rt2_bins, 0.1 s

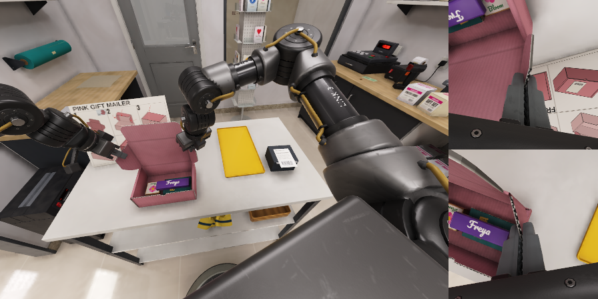R 551 -100 197, 41 11 -91, 27 -96 1, 2. L 626 146 198, 28 -31 -91, 76 65 1, 2. Base. Head -26 46. Camera 123 -35 612, 63 -30 -72, -43 -90 0

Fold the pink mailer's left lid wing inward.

0 127 132 127 128 126 109 246 125 126 127 128 127 147 246 128 128 128 128 128
